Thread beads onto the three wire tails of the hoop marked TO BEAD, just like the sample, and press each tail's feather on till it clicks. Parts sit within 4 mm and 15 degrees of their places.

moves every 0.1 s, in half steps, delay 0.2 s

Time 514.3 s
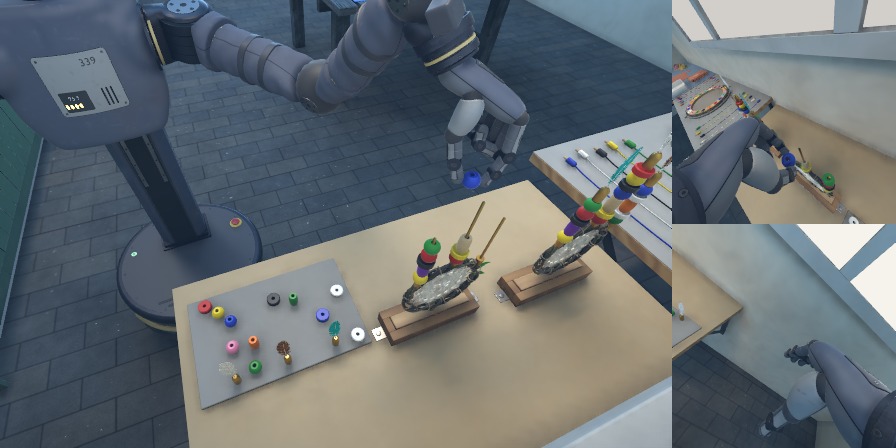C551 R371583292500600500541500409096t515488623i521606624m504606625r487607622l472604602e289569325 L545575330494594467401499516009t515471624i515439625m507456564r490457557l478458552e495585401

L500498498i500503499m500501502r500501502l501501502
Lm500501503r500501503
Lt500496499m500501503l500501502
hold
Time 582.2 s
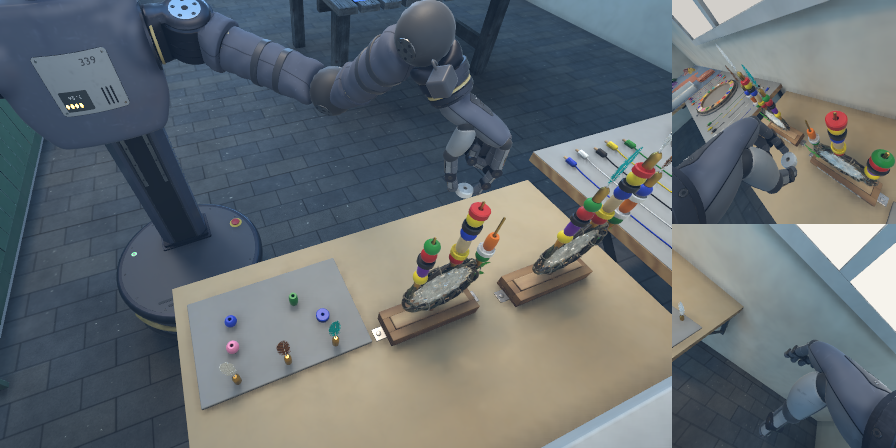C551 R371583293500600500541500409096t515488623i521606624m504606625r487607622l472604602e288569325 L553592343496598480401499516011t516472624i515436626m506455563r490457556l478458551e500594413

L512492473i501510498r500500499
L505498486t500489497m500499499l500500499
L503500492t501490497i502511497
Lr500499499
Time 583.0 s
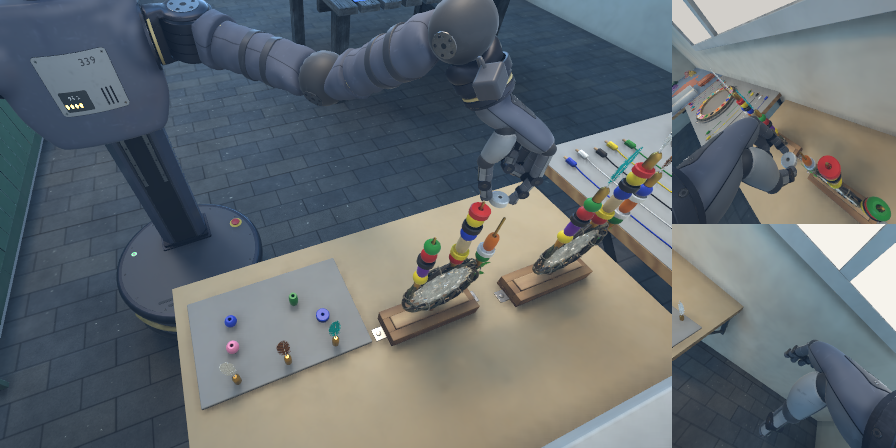C551 R371583292500600500541500409096t515488623i521606624m504606625r487607622l472604602e288569325 L559587334497598480401500515011t515471624i515435626m507455563r490457556l478458551e496583403

Lm500501503l501501502
hold
hold
L503502482
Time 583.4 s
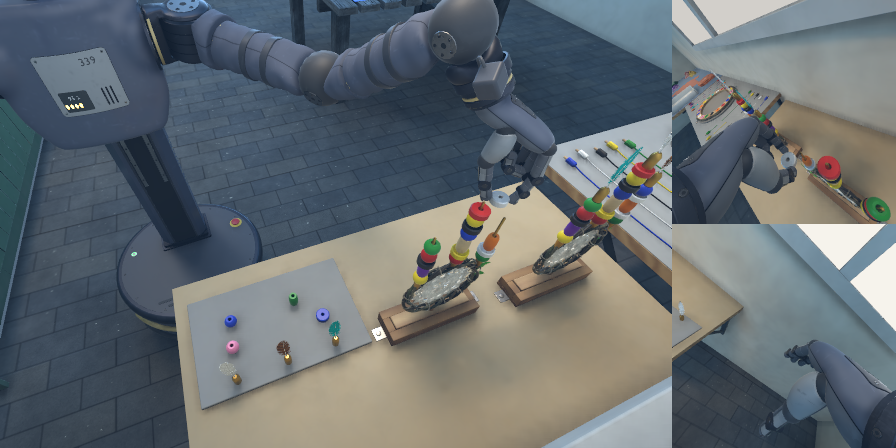C551 R371583292500600500541500409096t515488623i521606624m504606625r487607622l472604602e288569325 L559587334497598480401500515011t515471624i515435626m507456566r490458559l478460553e496583403

L507506466
L507508468
L505508484
L504510496
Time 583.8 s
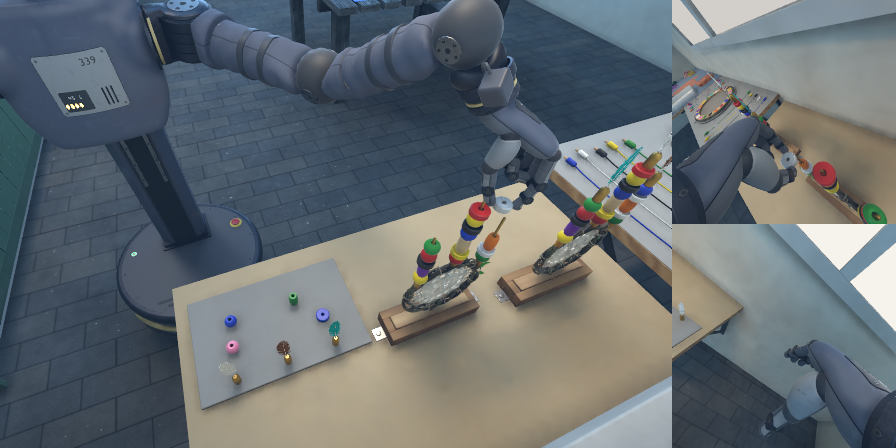C551 R371583293500600500541500409096t515488623i521606624m504606625r487607622l472604602e288569325 L560588331497598480401500515011t515471624i515435626m507456567r490458560l479460554e495580400

L504512502
L502510502
L500506500
hold
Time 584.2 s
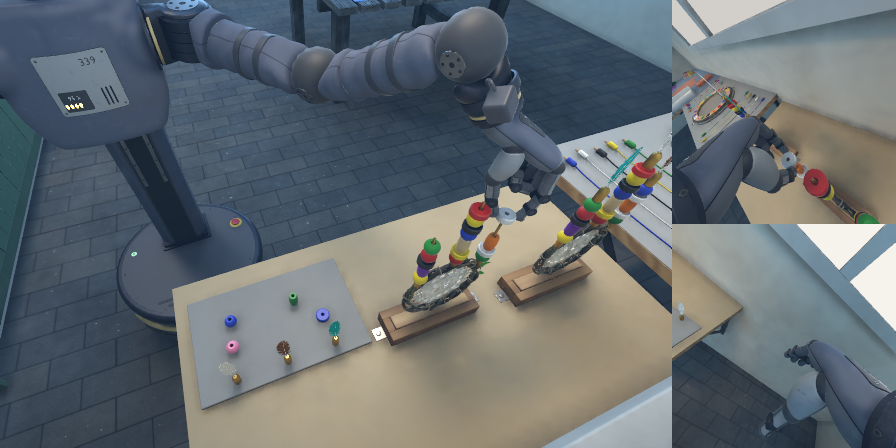C551 R371583293500600500541500409096t515488623i521606624m504606625r487607622l472604602e288569325 L561590329497598480401500515011t515471624i515435626m507456567r490458560l479460554e494580399

hold
hold
L500528500
L500552500t500495499i500505499m500500501r500500501
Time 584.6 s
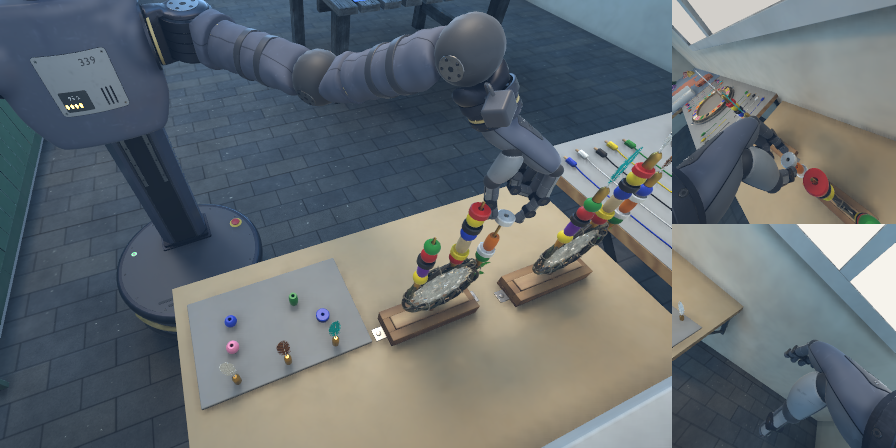C551 R371583292500600500541500409096t515488623i521606624m504606625r487607622l472604602e288569325 L561591329497598480401500515011t515471624i515435626m507456567r490458560l479460554e494580399

L502548500t500498500i500502500r500500501
L502524500t500501500i500499500m500500499r500500499
L498508500t500502500i500498500m500500499r500500499
L498500504t500503500i500497500
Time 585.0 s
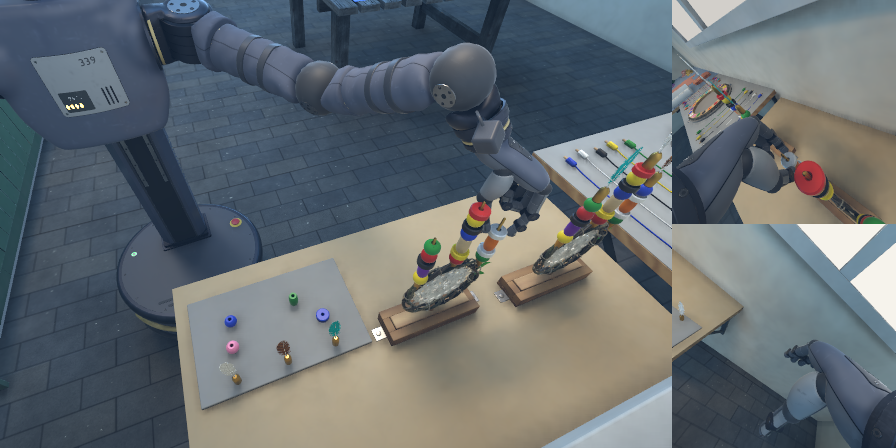C551 R371583292500600500541500409096t515488623i521606624m504606625r487607622l472604602e288569325 L561599328497598480401500515012t515472625i515434626m507457568r490458560l479460554e495586401

L501498514t500504500i500496500
L504496528t500504500i500495499m500500502r500500502l500500502
L500496548i500497499m500501504r500500503l500501503e524520546
L491496561m500500506r500500503l500502503e525534560
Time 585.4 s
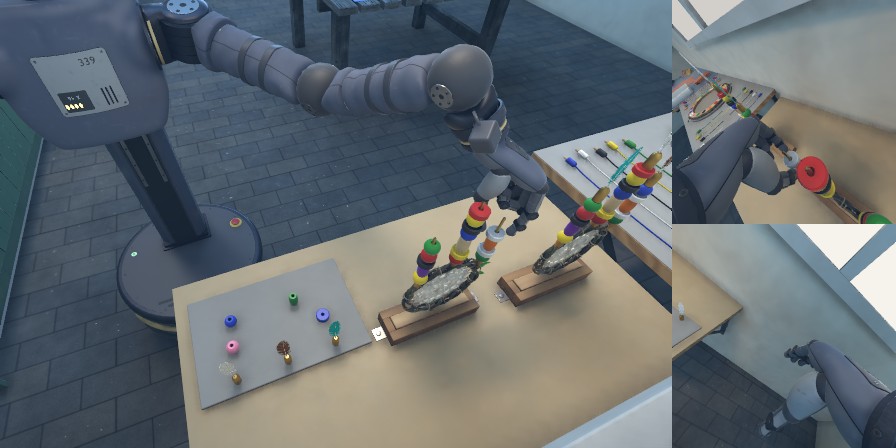C551 R371583292500600500541500409096t515488623i521606624m504606625r487607622l472604602e288569325 L561599330497598480401500515017t515476625i515430626m507457567r490458560l479460554e495588402

L463508559498500502500l500501503e521552566
L434520545498502502500t500499500i500502500r500500502
L412532521498502502500i500502500m499500502
L402536500498502502500l501500501
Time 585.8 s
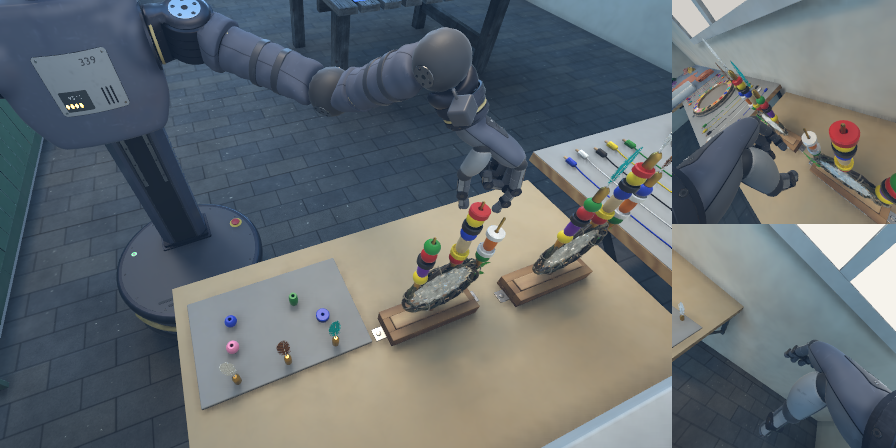C551 R371583293500600500541500409096t515488623i521606624m504606625r487607622l472604602e288569325 L556600342497598478401500515020t515477625i515428625m507457573r490458563l478461558e500595414

L397540486498504502500r500501501
L397538482496504502500
L397538478r500501501
L398540476496502504500r500501501
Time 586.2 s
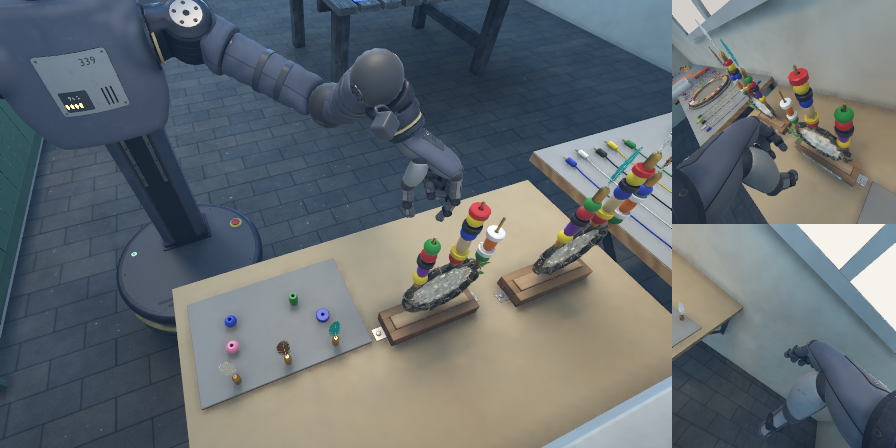C551 R371583292500600500541500409096t515488623i521606624m504606625r487607622l472604602e288569325 L536608342497597477402501517018t515477625i515429626m506457574r490459565l479461559e499608421

L398540476e477536488
L400538476498504502500
L402536474496504502500
L402538474
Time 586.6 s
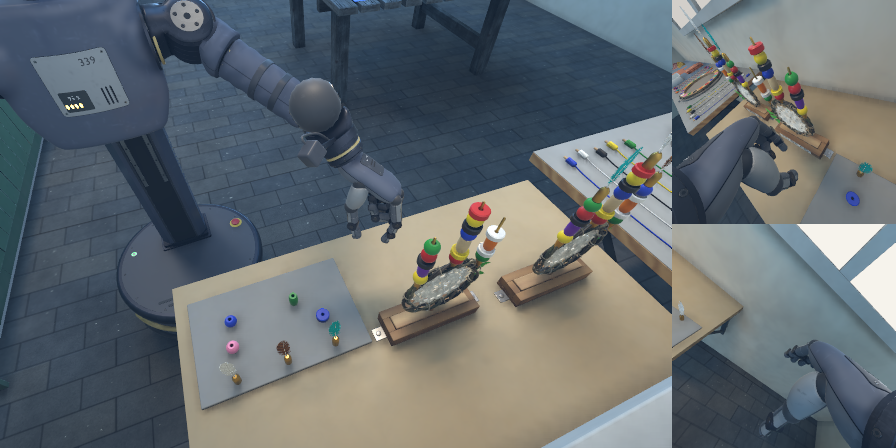C551 R371583292500600500541500409096t515488623i521606624m504606625r487607622l472604602e288569325 L514616337495596474402500518018t515477625i515429626m506457574r490460566l479461559e494617420

L402540474498502502500
L402540474496502502500
L402540474496504502500e464530475
L404540474
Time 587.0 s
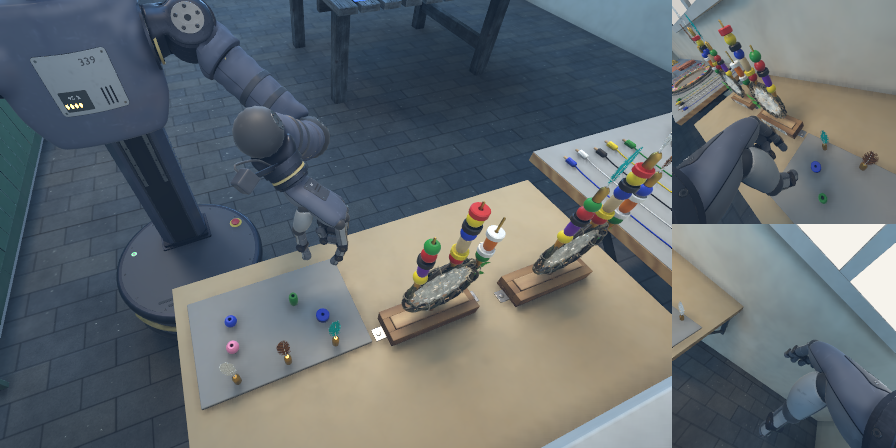C551 R371583292500600500541500409096t515488623i521606624m504606625r487607622l472604602e288569325 L493624331494596471402500520018t515477625i515429626m506457574r490460566l479461559e487624415

L404542474496502500500
L404546474496502502500
L406548476496504502500
L412548477e455526482
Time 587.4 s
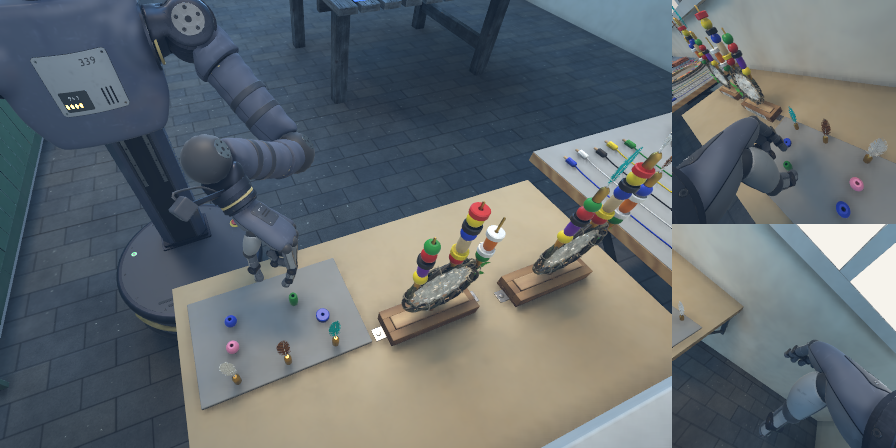C551 R371583292500600500541500409096t515488623i521606624m504606625r487607622l472604602e289569325 L472633326493595469402500522018t515477625i515429626m506457574r490460566l479461559e478631409

L433546483498502500500e467520489
L457538488
L480524496
L494510500500500502500
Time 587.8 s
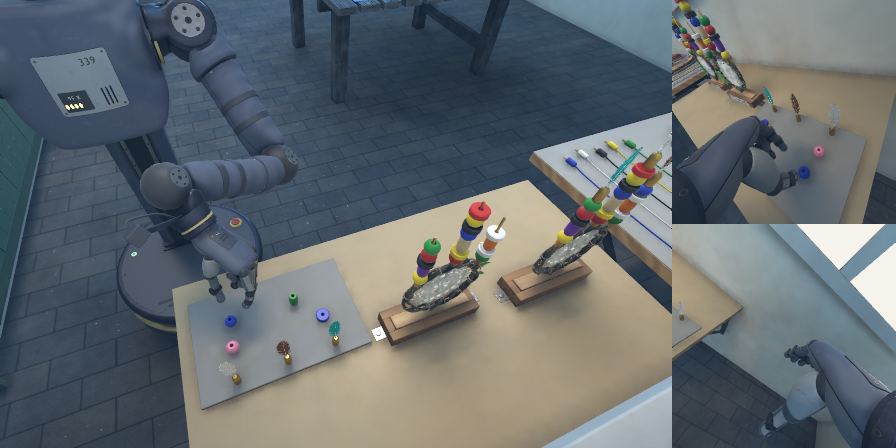C551 R371583292500600500541500409096t515488623i521606624m504606625r487607622l472604602e289569325 L456643321493594467403501524018t515477625i515429626m506457574r490460566l479461559e469637405

hold
hold
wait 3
L499514492
L497530484
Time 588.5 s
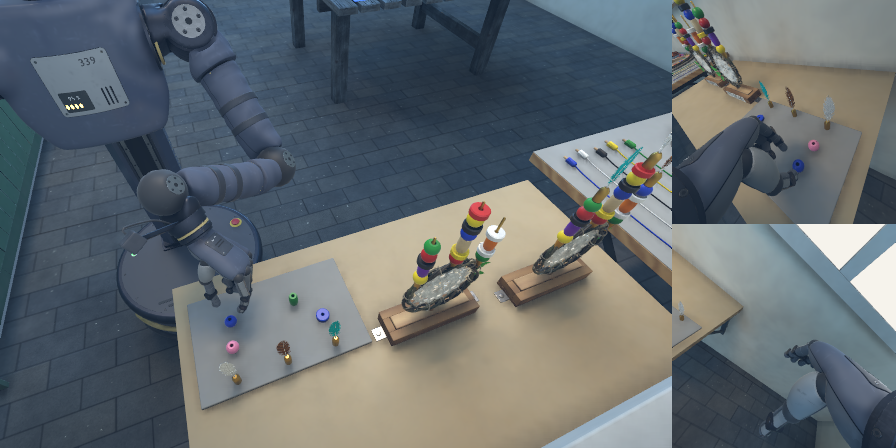C551 R371583292500600500541500409096t515488623i521606624m504606625r487607622l472604602e289569325 L454645321492594467403500524018t515477625i515429626m506457574r490460566l479461559e467638406

L495540486
L498540494
L500532500
L502520500t500495500i500505500
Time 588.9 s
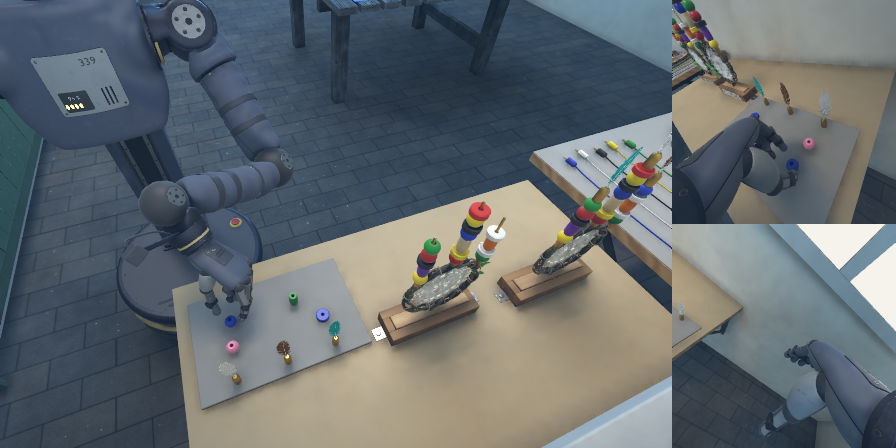C551 R371583292500600500541500409096t515488623i521606624m504606625r487607622l472604602e288569325 L453650319492594467403500524018t515477625i515429626m506457574r490460566l479461559e466640406

L500510500t500494500
L500506500t500494500i500506500m500499500
Lt500495500i500506500
Lt500495500i500506500
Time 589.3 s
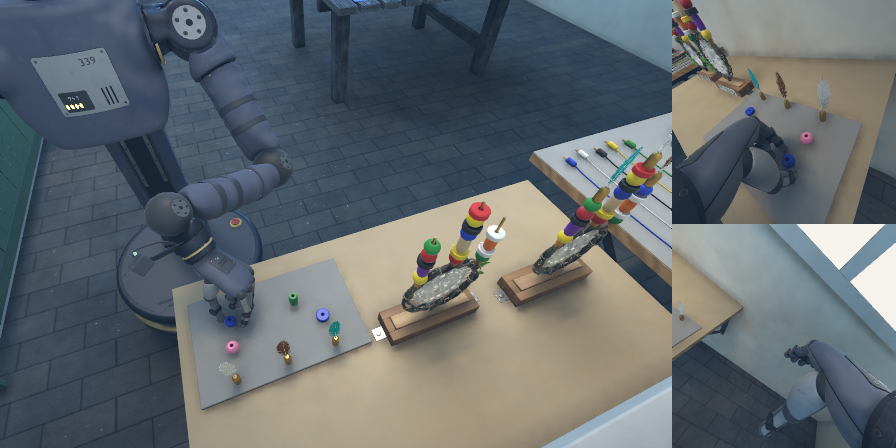C551 R371583292500600500541500409096t515488623i521606624m504606625r487607622l472604602e288569325 L453655318492594467403500524013t515473625i515433626m506457574r490460566l479461559e465641408

Lt500497499i500503499
L500500500t500493498i501507498m500500499r500500499l500499499
L502490500t500490497i501509497m500500497r500500497l500500497
L506474500t500493498i501506498
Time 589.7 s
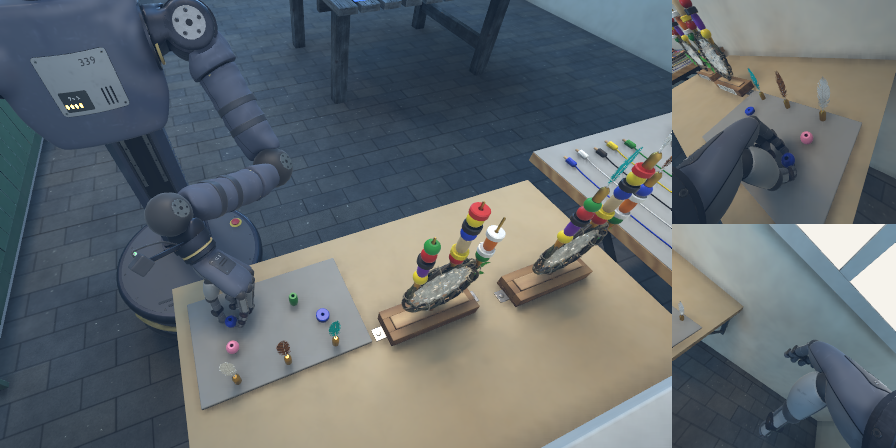C551 R371583292500600500541500409096t515488623i521606624m504606625r487607622l472604602e288569325 L453656318492594467403500524010t515471625i515436626m506456574r490460566l479461559e465641408

L518452503t501495499i501504499m500500497r500500497l500500497e519480489
L532436507m500500497r500500497e529472490
L555426511m500500497r500499498l500499499
L573424514500498500500i500504499l500499499
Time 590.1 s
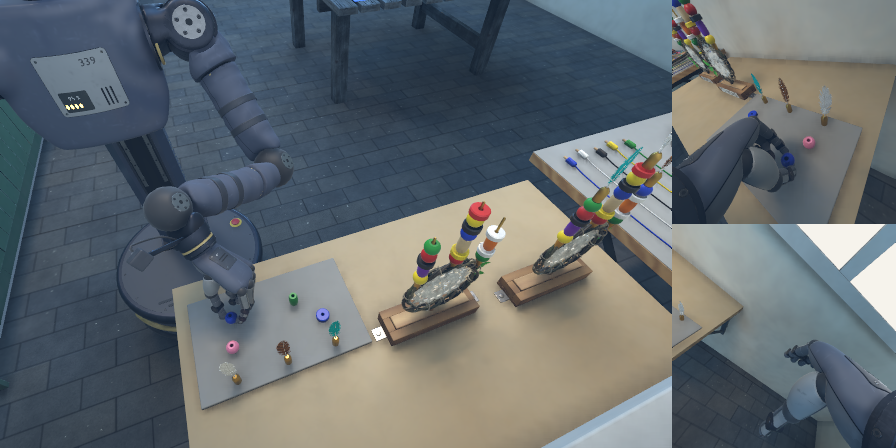C551 R371583292500600500541500409096t515488623i521606624m504606625r487607622l472604602e288569325 L454652319492594467403500524009t515470625i515437625m506456571r490460563l479461557e467640407

L585428517
L591434519500496500500
L595440520
L597444518e549462520
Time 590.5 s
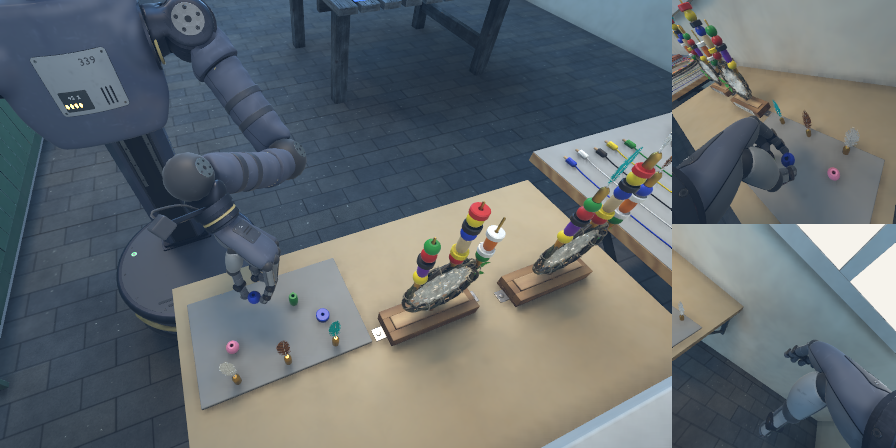C551 R371583292500600500541500409096t515488623i521606624m504606625r487607622l472604602e288569325 L469635321492594467403500523009t515470625i515436626m506456568r491459561l478460555e475633407

L599446518500498500500e547460520
L599450520500496500500e540462521
L599452520e536464521
L601452520498496498500e534464521
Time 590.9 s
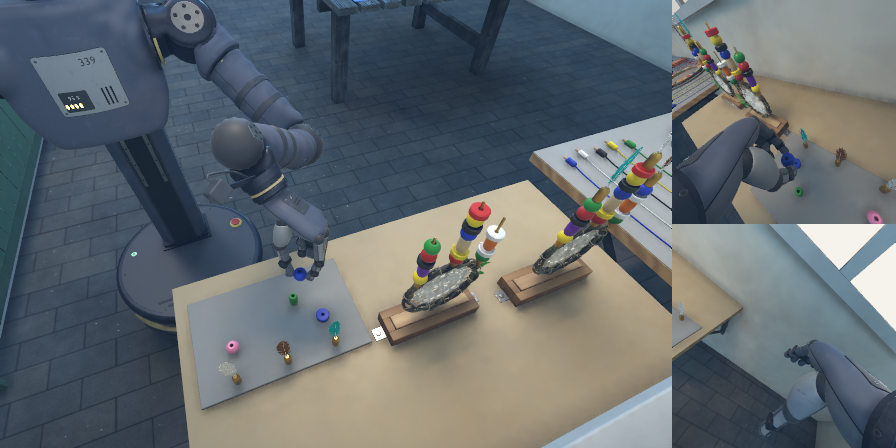C551 R371583292500600500541500409096t515488623i521606624m504606625r487607622l472604602e288569325 L490623325492594467402500521009t515470625i515436626m506456568r491459561l478460555e485625410

L603454520
L603454518
L601454518500498500500
L601452518500496500500
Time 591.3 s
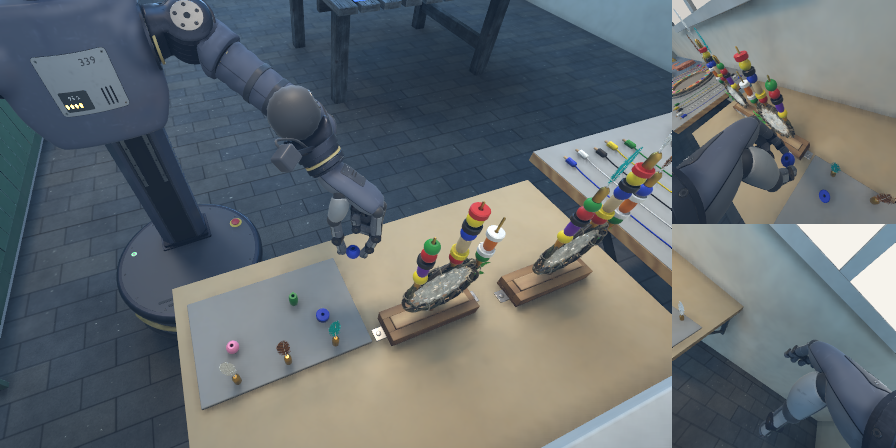C551 R371583292500600500541500409096t515488623i521606624m504606625r487607622l472604602e288569325 L512612330494594466402500519009t515470625i515436626m506456568r491459561l478460555e492617415

L601452516t500494498i501505498r499499499
L601452514500496498500t500495499i501504499
L599450512
L596448510t500493498i500506499m500500499
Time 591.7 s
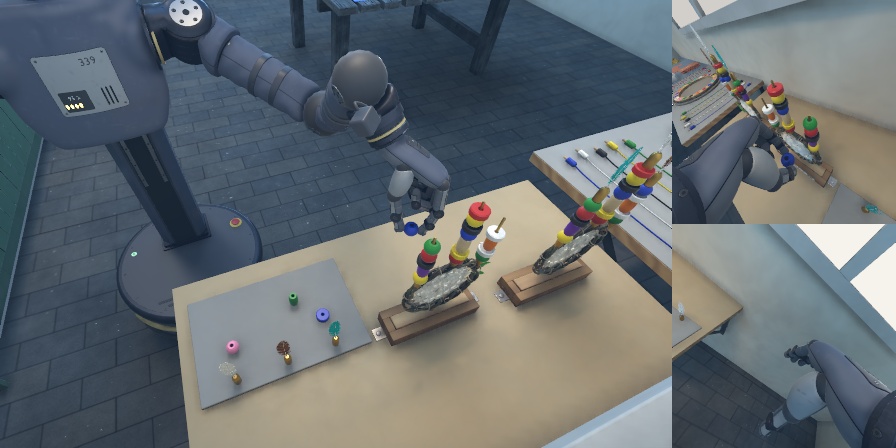C551 R371583292500600500541500409096t515488623i521606624m504606625r487607622l472604602e288569325 L533602333494594466402499518009t515470625i515436625m506456568r490459561l478460555e497608415

L582452505498498498500i500507498m500500498r500500499l500499499
L562460499t500492498i501508498m500500497r500499498l500499498
L539472493500498498500t500491498i501509498r500499497
L519480491m500499498l501499498
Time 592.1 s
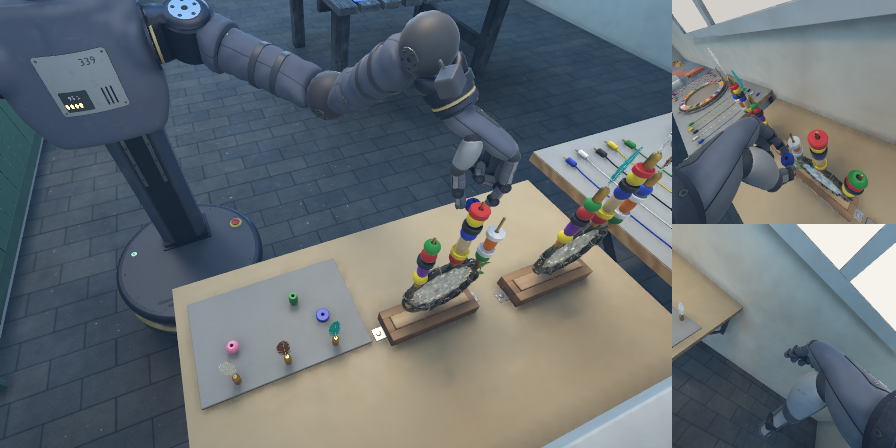C551 R371583292500600500541500409096t515488623i521606624m504606625r487607622l472604602e288569325 L552593335494594466401499516009t515470624i515436626m506456568r490458560l478460555e499595412

L507490493t501492498i501507498m500499498
L504496496t501495499i501504499m500500499l501500500
Lt501496499m500501502r500500501l500501501
Lm500501503r500501502l500501502
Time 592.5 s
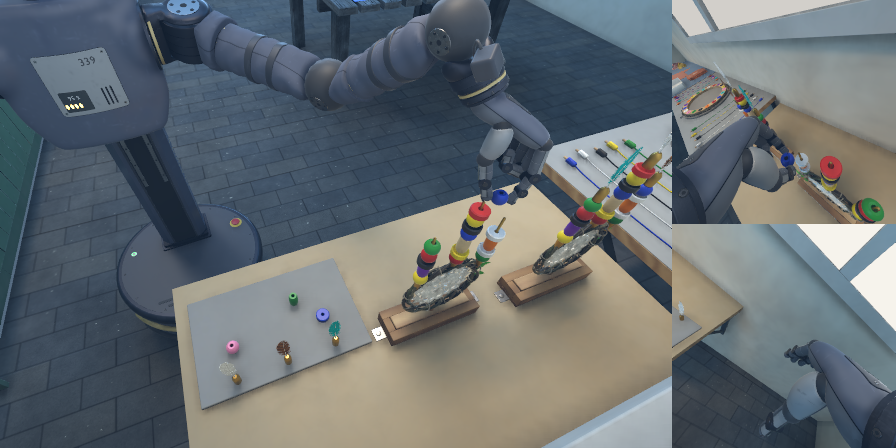C551 R371583292500600500541500409096t515488623i521606624m504606625r487607622l472604602e288569325 L559587334495594466401500515009t515470624i515437626m506455564r490458557l479458552e498588408

L498500500m500500503r500501502
hold
hold
hold
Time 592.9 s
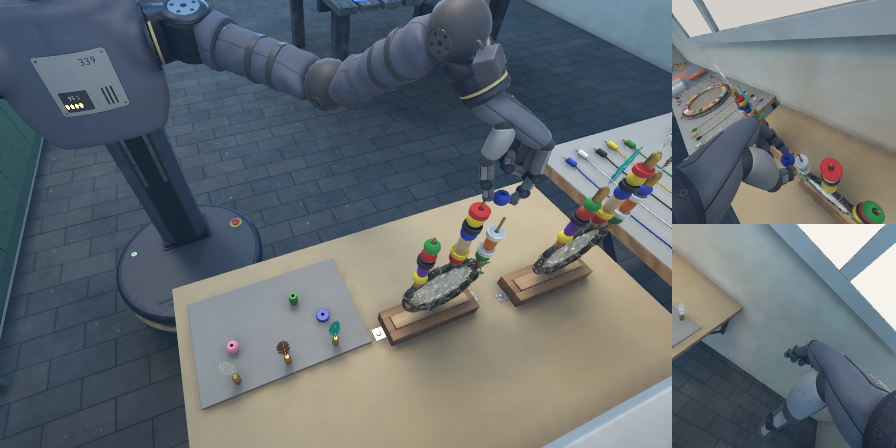C551 R371583292500600500541500409096t515488623i521606624m504606625r487607622l472604602e288569325 L560587334495594466401500515009t515470625i516436626m506456566r490458559l478459553e498588408

L503500482502500506500
L509504467503500508500
L507506468504500506500
L503508484t500494499i500505499r500500501l501500501
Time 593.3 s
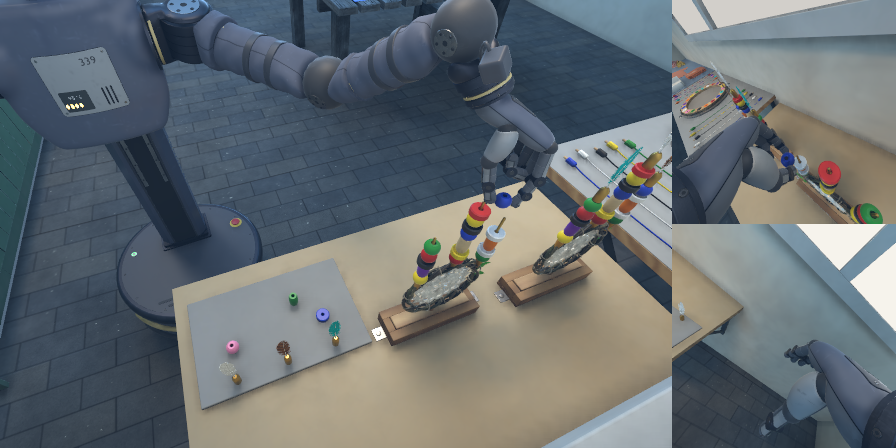C551 R371583293500600500541500409096t515488623i521606624m504606625r487607622l472604602e289569325 L560587332492594467401497515009t515470625i516436626m506456567r490459559l478459554e498587406

L504510498t500495499
L504512502
L502510500
L500506498m500500501
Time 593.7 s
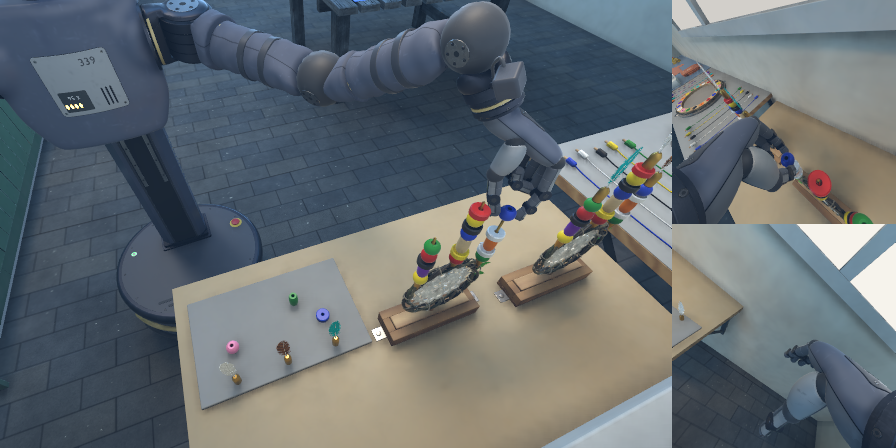C551 R371583292500600500541500409096t515488623i521606624m504606625r487607622l472604602e288569325 L561589329491594468401496515009t515470625i515436626m506456567r490459560l479459555e496582402

L498502500
hold
hold
hold
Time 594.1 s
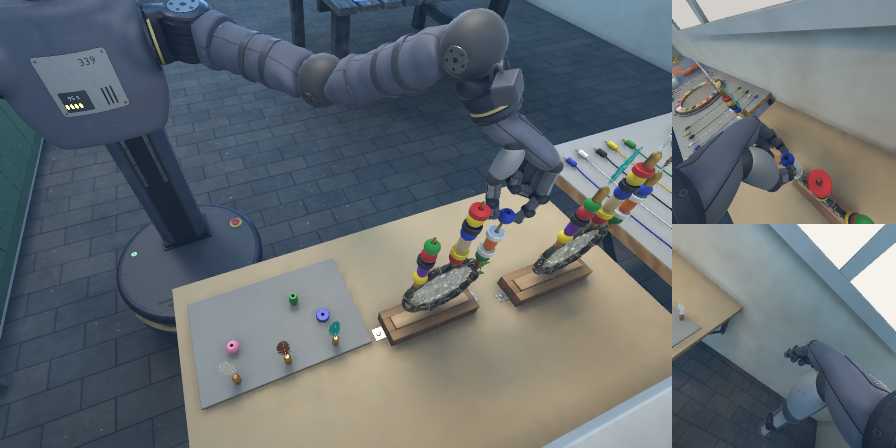C551 R371583292500600500541500409096t515488623i521606624m504606625r487607622l472604602e288569325 L561591329491594468401496515009t515470625i515436626m506456568r490458560l479459555e496583402

L500516500
L500532500t500497499i500504499
L502532500t500499500i500501500
L502518500t500501500i500499500
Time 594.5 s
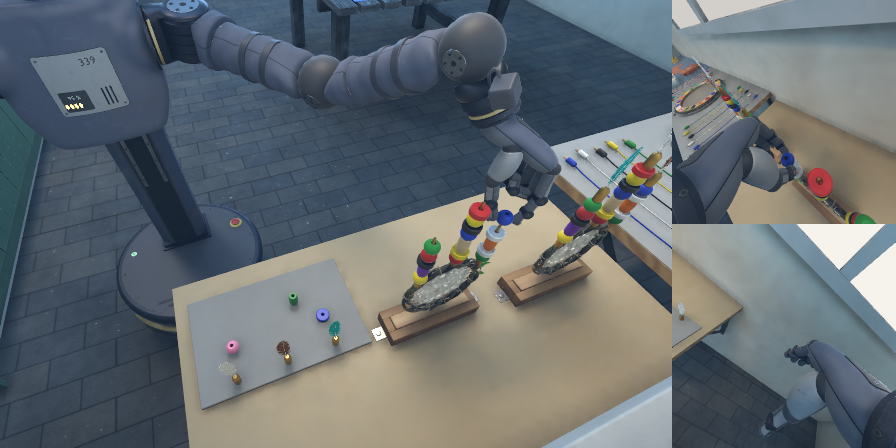C551 R371583292500600500541500409096t515488623i521606624m504606625r487607622l472604602e288569325 L561593329491594468401496515009t515470625i515436626m506456568r490458560l479459555e496585403

L500508500t500502500i500498500
L498502502t500503500i500497500
L501498514t500504500i500496500
L502496530t500504500i500496500m500500502r500500502l500500502
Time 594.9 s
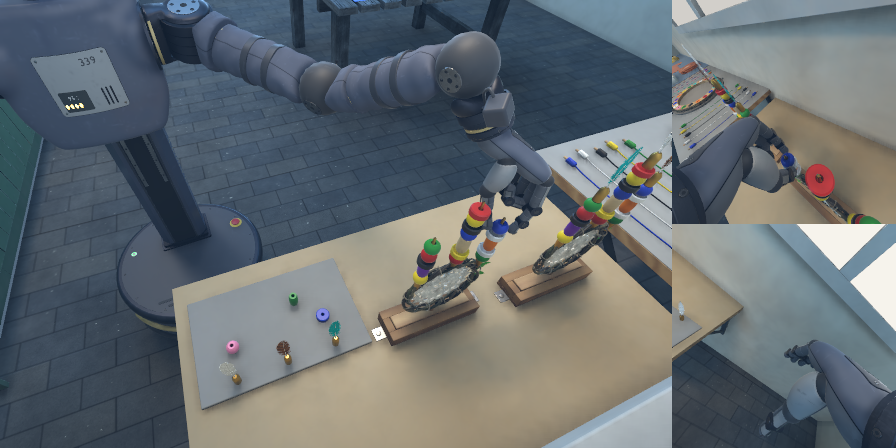C551 R371583292500600500541500409096t515488623i521606624m504606625r487607622l472604602e288569325 L561597329491594468401496515012t515472625i515434626m506456568r490458560l479459555e496588404

L500494548l500502503e521518542
L491498559m500500502r500500502
L467516556500494500500m500500502r500500502l500501503
L441534539500488500500t501497499i500503499m500501504r500501504
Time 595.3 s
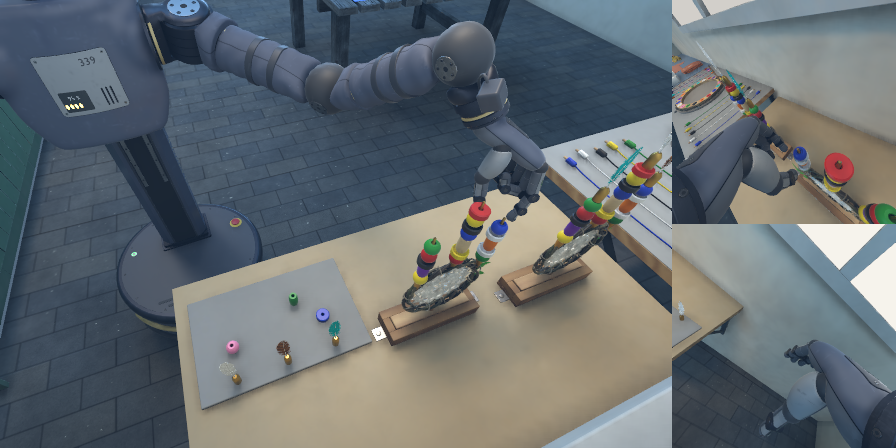C551 R371583292500600500541500409096t515488623i521606624m504606625r487607622l472604602e288569325 L561596336491594468401496515018t515476625i515430626m506456570r490459562l479461557e498591409

L421550508500482500500t501498500m500500502r500500502
L413556481500478500500t500498500i500502500m500500502r500501501
L411560463502476500500r500501501
L413562457502476498500
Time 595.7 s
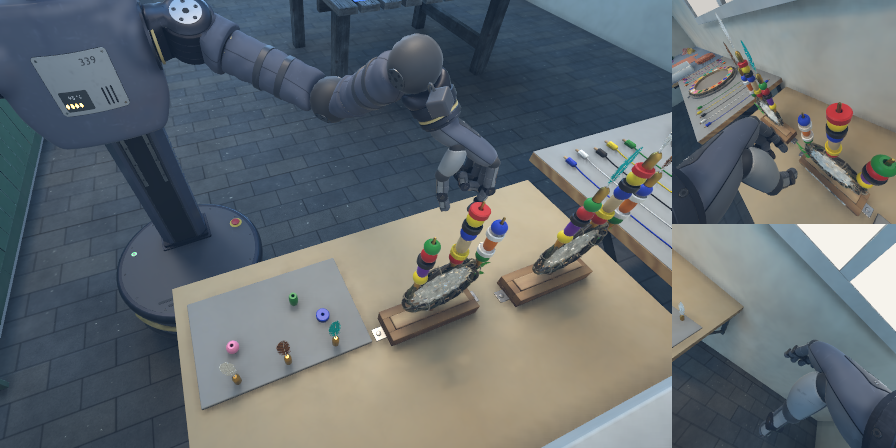C551 R371583293500600500541500409096t515488623i521606624m504606625r487607622l472604602e289569325 L551602343495594467400497507015t515474624i515432625m506457573r490459565l478461559e500603419

L415560457500476498500m500500501
L417560457500478500500
L417560455500478500500e461532459
L418560453500476498500e458528454
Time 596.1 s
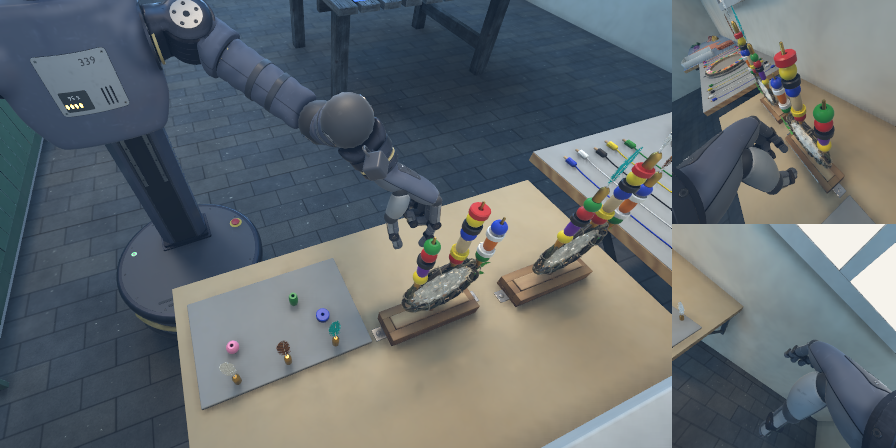C551 R371583292500600500541500409096t515488623i521606624m504606625r487607622l472604602e288569325 L530616333503594467401498487014t515474624i515432626m507457574r490460566l478461559e494614414

L419560455500476498500
L419562455500476500500
L423566458500476500500
L429568462500478498500
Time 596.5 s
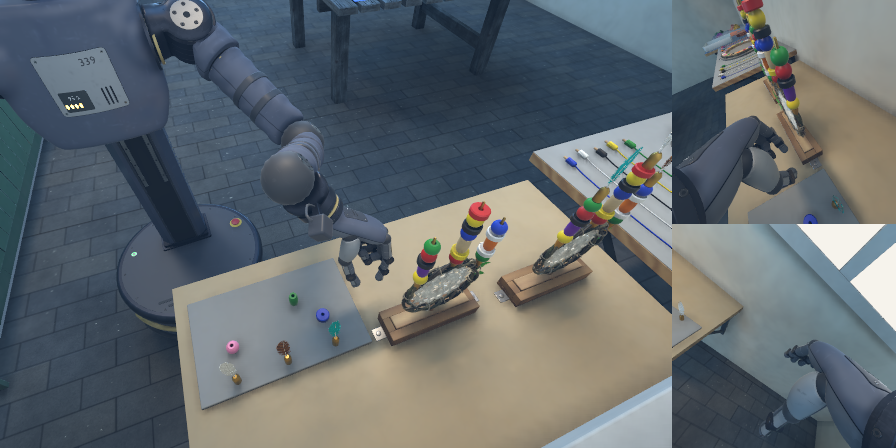C551 R371583292500600500541500409096t515488623i521606624m504606625r487607622l472604602e288569325 L513629324510594468405499470014t515474624i515432626m507457574r490460566l478461559e484621405

L446560472500484498500
L467546481500490500500
L487526493
L496510498
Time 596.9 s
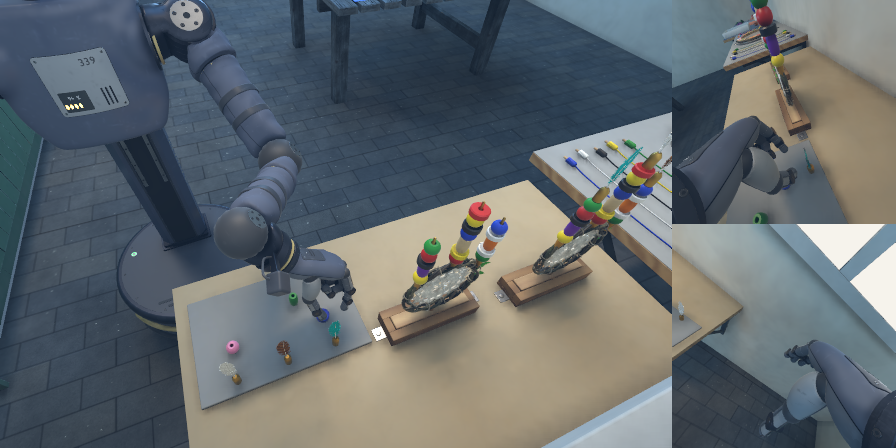C551 R371583292500600500541500409096t515488623i521606624m504606625r487607622l472604602e288569325 L500643316515594470410500457014t515474624i515432626m507457574r490460566l478461559e472626396

L500502500
hold
hold
hold
hold
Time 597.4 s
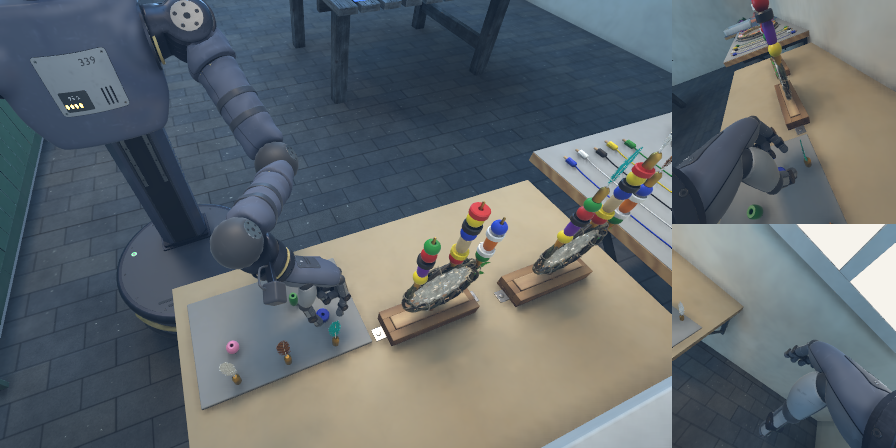C551 R371583292500600500541500409096t515488623i521606624m504606625r487607622l472604602e288569325 L499645316515594470410500456014t515474624i515432626m507457574r490460566l478461559e470627395

L505526490
L510548479e494500496
L512548475
L514528475
L509514483
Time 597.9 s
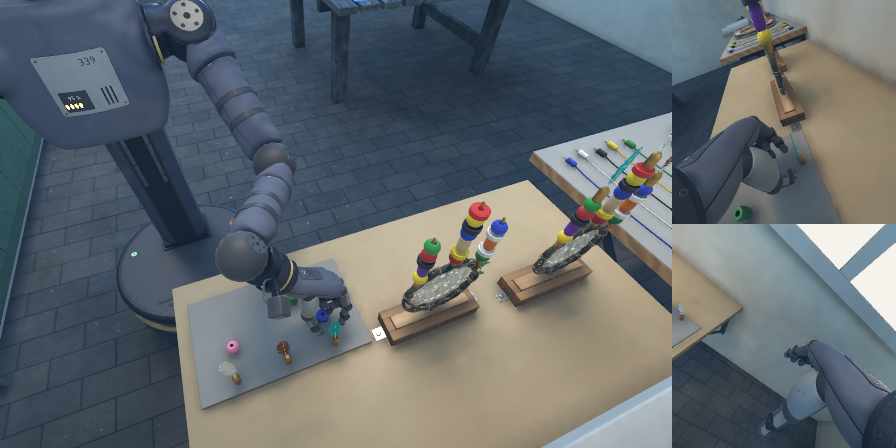C551 R371583292500600500541500409096t515488623i521606624m504606625r487607622l472604602e288569325 L500652313515594470410500456014t515474624i515432626m507457574r490460566l478461559e469627395

L505504490t500496500i500505500
Lt500495500i500506500
L500500498t500495500i500506500
L500502500t500495500i500506500
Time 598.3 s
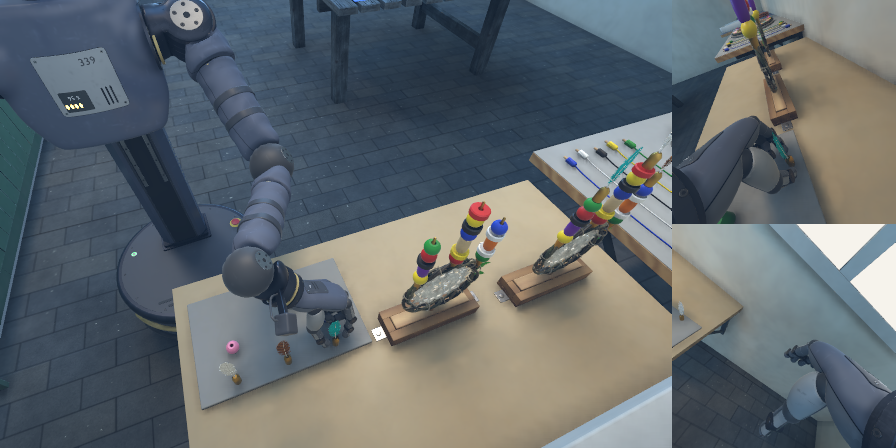C551 R371583292500600500541500409096t515488623i521606624m504606625r487607622l472604602e288569325 L502655310515594470410500456011t515472625i515435626m507457574r490460566l478461559e468626392

Lt500495500i501506500
Lt500495500i501506500
L500498500t500499499i500503499
L500494500t501494497i501507497m500500499r500499499
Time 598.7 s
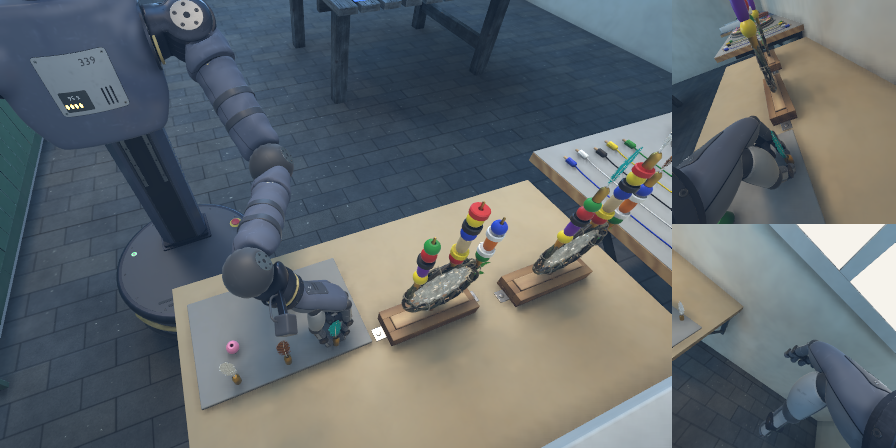C551 R371583292500600500541500409096t515488623i521606624m504606625r487607622l472604602e288569325 L502655309515594470410500456003t515467625i516441626m507456574r490460566l478461559e468626392

L500490500t501488496i502512495m500500497r500500497l501500497
L500484500t501484495i502514495
L500480502m500500497r500500497
L500476506m500500497r500500497l501499497
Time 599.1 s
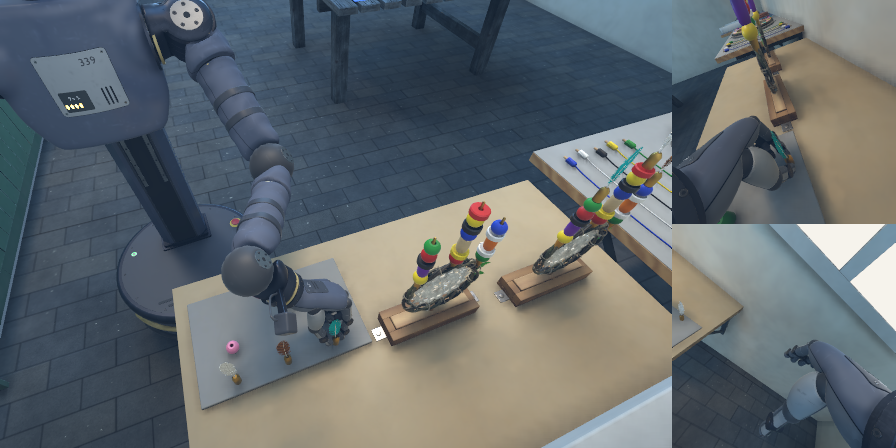C551 R371583292500600500541500409096t515488623i521606624m504606625r487607622l472604602e288569325 L502653309515594470410500456001t515466624i516443625m507456572r490460564l479461558e468626392

L497472510t502487496m500500497r500500497
L497452516m500500497r500500497l500499498
L500436522m500500497r500500497l500500498
L506434523
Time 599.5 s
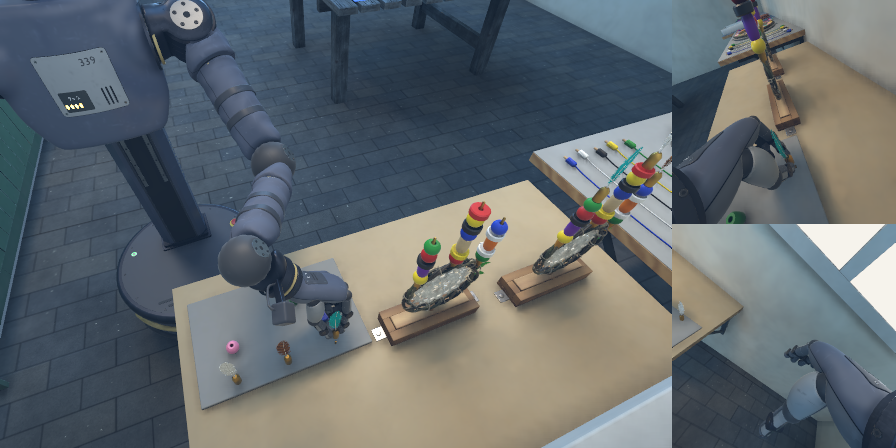C551 R371583292500600500541500409096t515488623i521606624m504606625r487607622l472604602e288569325 L502648311515594470410500456001t515465624i516443626m507456569r490460561l479460554e469625392

L511444517500498500500m500500497r500499498l500499498
L511446511e503488492
L513444513500498500500m500500497e466510479
L525430518500496500500m500499498r499499499l500499499e443512465
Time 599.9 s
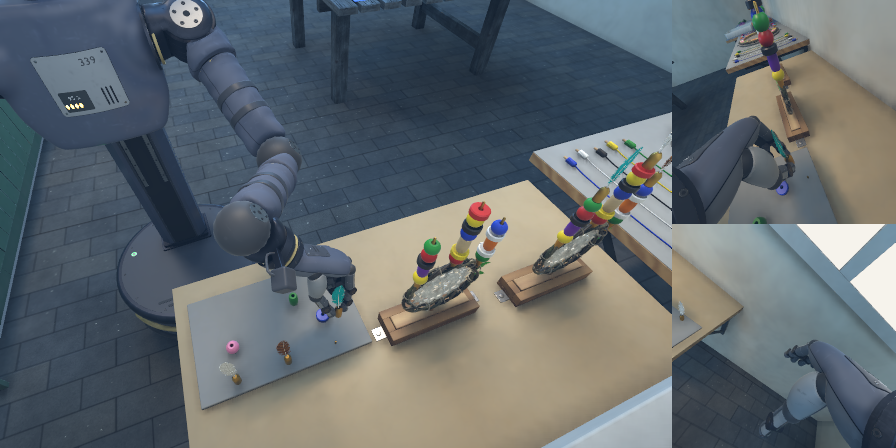C551 R371583292500600500541500409096t515488623i521606624m504606625r487607622l472604602e288569325 L503634315515594469411500455001t515465624i516443626m507456565r490460558l479459552e472622392

L536420523e451494460
L544414524500496498500e477470462
L551414520500496498500r500499499e498456470
L555414516500496498500e516442475
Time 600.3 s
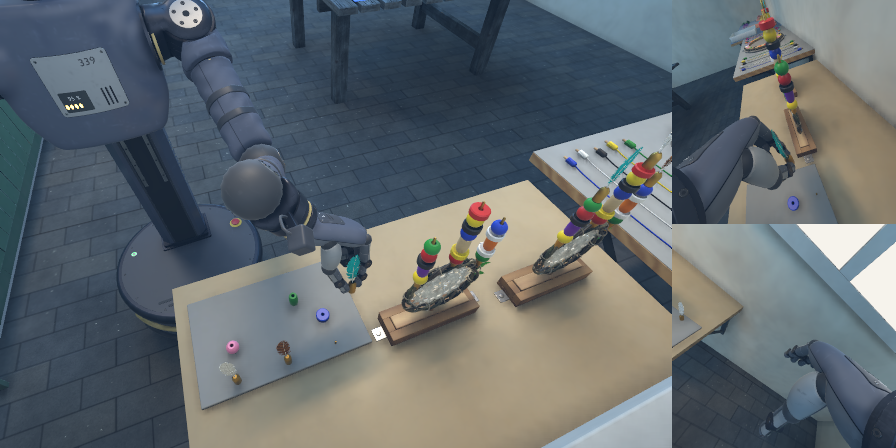C551 R371583292500600500541500409096t515488623i521606624m504606625r487607622l472604602e289569325 L509619319515594470411499454001t515465624i516443626m507455563r490459557l478458551e464622386

L555416513500496500500
L553414510500496500500
L552416506500496498500
L542426497
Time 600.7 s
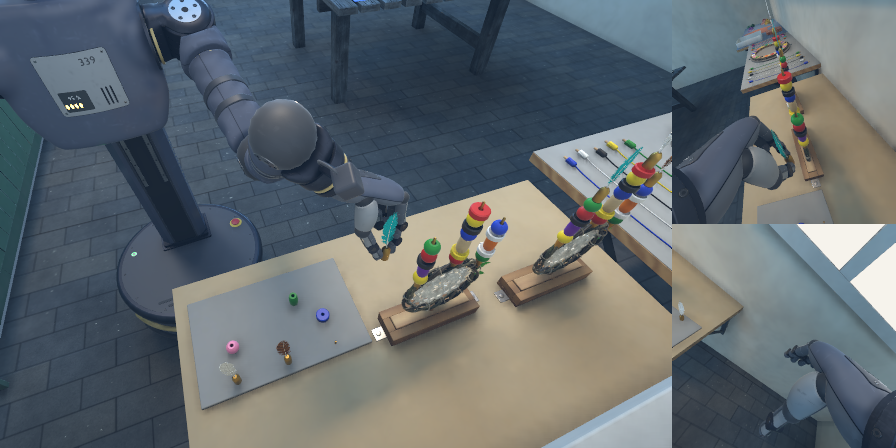C551 R371583292500600500541500409096t515488623i521606624m504606625r487607622l472604602e288569325 L521601322516594470413499451001t515465624i516443626m507455563r490458556l478458551e467610381

L533442493
L521462490
L511478491
L504490494
